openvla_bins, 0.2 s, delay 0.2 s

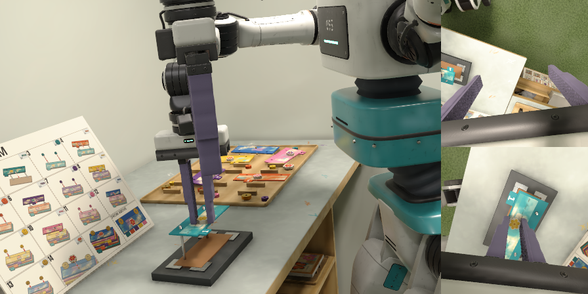R -34 129 1056, 12 96 23, -98 8 18, 21. L -17 5 726, 11 97 23, 8 22 -97, 128. Base. Camera 462, -11 -97 -23

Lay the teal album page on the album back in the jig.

128 128 128 128 128 128 33 128 128 128 128 128 128 255 128 128 128
